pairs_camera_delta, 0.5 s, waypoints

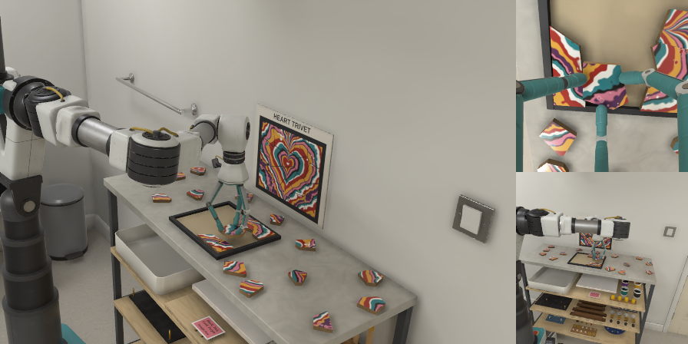R -75 157 1535, -5 92 38, 98 -3 20, 45, tips 0 -28 199, 26 16 200, -25 13 199. Base. Camera 792, 6 -92 -38

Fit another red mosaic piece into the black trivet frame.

position x=-127 y=-39 z=+87 rotation rx=+0.3 ry=-1.2 rz=-0.1 grip=-15 thumb thumb_x=+0 thumb_y=+9 thumb_z=-2 index index_x=-13 index_y=-8 index_z=-3 middle middle_x=+12 middle_y=-6 middle_z=-3 | base forward=+1 left=+0 turn_left=+0.0
